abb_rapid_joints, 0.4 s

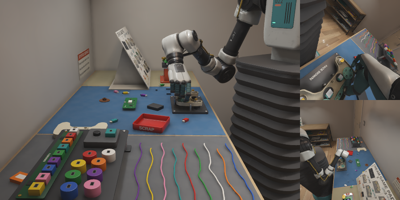R joints 1 23 132 58 -101 -42, 343 -184 38, 0 0 -100, 30 95 0, 25, tips 16 18 107, 17 74 108, 6 44 68, -10 41 61, -21 40 55. Torso joints 337. Base. Camera 942 651 372, -46 -83 -31, -88 48 0
MoveAbsJ [0.6,22.9,131.8,58.1,-100.9,-41.5], vmax, fine, tool0;
g_MoveTo 25.5;
Set_thumb [15.8,18.5,106.8];
Set_index [16.5,74.4,107.6];
Set_middle [6.4,43.5,68.4];
Set_ring [-9.5,41.1,60.9];
Set_little [-21.5,40.2,54.8];
Set_torso [337.0];
Set_base [0.0,0.0,0.0];

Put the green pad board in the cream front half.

MoveAbsJ [5.6,37.7,130.9,65.2,-91.3,-25.2], vmax, fine, tool0;
Set_thumb [15.8,18.3,106.1];
Set_index [15.7,75.0,107.5];
Set_middle [6.4,43.5,72.8];
Set_ring [-9.5,40.1,64.0];
Set_little [-21.5,40.2,56.9];
Set_base [0.0,-0.1,0.0];
